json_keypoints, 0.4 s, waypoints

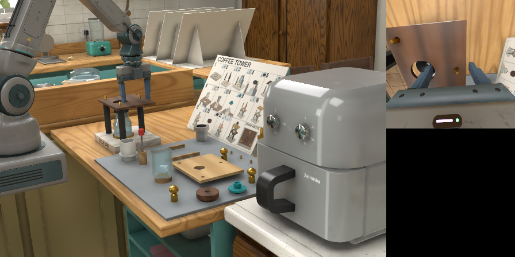R 503 151 1042, 1 -1 -100, 100 2 1, 80. Base. Camera -154 -1482 1422, 46 85 -27, 87 -48 -5
{"arm": {"points": [501.3, 152.2, 1161.7, 452.9, 149.8, 1041.1, 552.8, 152.0, 1042.4]}, "base": [0.0, 0.0, 0.000]}

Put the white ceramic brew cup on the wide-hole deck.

{"arm": {"points": [498.1, 146.6, 1194.7, 449.6, 149.9, 1074.1, 549.2, 140.3, 1075.3]}}
